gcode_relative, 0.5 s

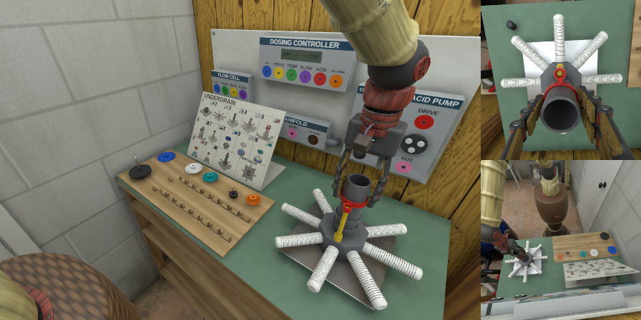R 577 -396 208, 0 -1 -100, 22 98 -1, 58. Base. Camera 112 -348 571, 73 39 -56, 45 -89 -3

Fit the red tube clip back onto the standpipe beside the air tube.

G91 G1 X-0.7 Y0.1 Z-32.5 A0.0 B0.0 C0.0 S49.7
